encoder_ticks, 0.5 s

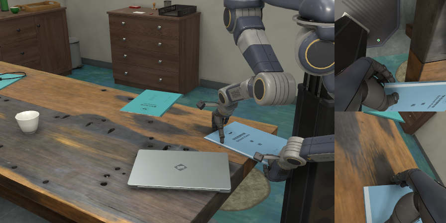R joints 92 -56 -5 119 -19 -28 18, 94 -336 15, -5 2 -100, -10 -100 -1, 96, tips 16 -10 122, 21 106 124, 4 106 125, -13 107 122, -28 104 102. L joints -28 -42 -34 95 20 -30 115, -5 -111 3, -15 -97 -17, -3 -17 99, 18, tips 15 -31 124, 21 -64 125, 4 -63 125, -12 -63 122, -27 -65 109. Torso joints 614. Camera 577 923 698, -20 -90 -40, -98 22 -1
3099,1412,1992,3397,1827,1730,2253,96,16,-10,122,21,106,124,4,106,125,-13,107,122,-28,104,102,1727,1572,1662,3126,2274,1710,3357,18,15,-31,124,21,-64,125,4,-63,125,-12,-63,122,-27,-65,109,614

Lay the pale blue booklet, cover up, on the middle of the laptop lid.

3107,1415,1991,3389,1825,1728,2256,87,19,-8,123,21,105,125,3,101,127,-13,107,122,-28,104,102,1728,1572,1661,3127,2273,1709,3358,2,15,-38,124,21,-56,125,4,-53,125,-12,-53,122,-28,-55,109,614
